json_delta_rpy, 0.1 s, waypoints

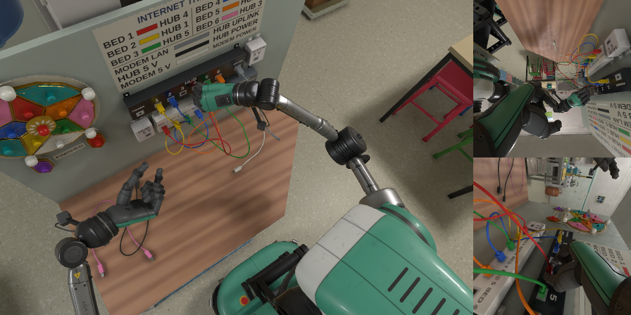R 691 8 354, 86 3 -51, -2 100 2, 2, tips 17 34 124, 16 59 125, 7 45 63, -10 43 56, -22 42 51. L 511 239 439, 50 -80 32, 29 51 81, 17, tips 15 -25 125, 16 -69 125, 6 -43 74, -10 -40 66, -21 -39 60. Base. Camera 238 261 1099, 28 -29 -92, -55 -83 9

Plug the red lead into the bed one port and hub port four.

{"right": {"position": {"x": 1.8, "y": -0.3, "z": -0.5}, "rotation": {"roll": 0.2, "pitch": -0.2, "yaw": 0.0}, "grip": 0.00, "thumb": {"thumb_x": 3.0, "thumb_y": 28.4, "thumb_z": -12.3}, "index": {"index_x": 5.8, "index_y": -28.9, "index_z": -14.0}, "middle": {"middle_x": -0.1, "middle_y": -0.5, "middle_z": 0.2}, "ring": {"ring_x": -0.3, "ring_y": -0.6, "ring_z": 0.1}, "little": {"little_x": 0.7, "little_y": -0.9, "little_z": -0.3}}, "left": {"position": {"x": 0.8, "y": 0.1, "z": -0.4}, "grip": 0.18, "thumb": {"thumb_x": 0.6, "thumb_y": 0.7, "thumb_z": 0.0}, "index": {"index_x": -0.1, "index_y": -0.2, "index_z": 0.0}, "middle": {"middle_x": -0.4, "middle_y": -0.2, "middle_z": -0.7}, "ring": {"ring_x": -0.1, "ring_y": -0.1, "ring_z": -0.8}, "little": {"little_x": 0.2, "little_y": 0.1, "little_z": 0.1}}, "base": {"forward": 0.3, "left": 0.0, "turn_left": 0.0}}
